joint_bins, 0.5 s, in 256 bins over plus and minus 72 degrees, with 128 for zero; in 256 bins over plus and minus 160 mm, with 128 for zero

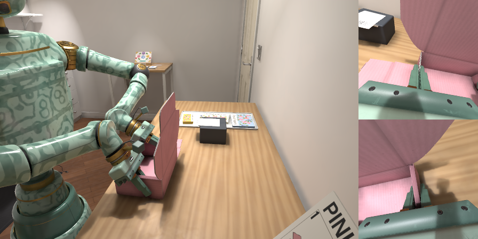R joints 74 28 -91 100 60 -85 101, 548 -85 28, 55 6 -83, 10 -100 0, 12. L joints 79 31 -111 114 33 -102 141, 530 123 50, 87 6 -49, 7 -100 0, 2. Torso joints 332. Base. Camera 790 -547 474, -26 88 -40, 96 28 -3

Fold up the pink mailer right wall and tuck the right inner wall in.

127 128 128 127 126 130 128 20 128 128 128 128 128 128 128 0 128 128 128 128
